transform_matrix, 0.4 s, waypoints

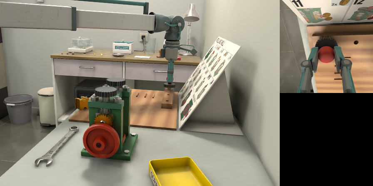R 914 556 83, 0 0 -100, 0 -100 0, 31. Base. Camera 931 -569 336, -13 95 -28, 99 14 3
matrix: 1.000 -0.002 -0.001 0.914 -0.002 -1.000 -0.001 0.556 -0.001 0.001 -1.000 0.083; gripper: 0.031
base: 0.000 0.000 0.000

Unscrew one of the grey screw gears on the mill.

matrix: 1.000 -0.002 -0.001 0.914 -0.002 -1.000 -0.001 0.555 -0.001 0.001 -1.000 0.082; gripper: 0.046
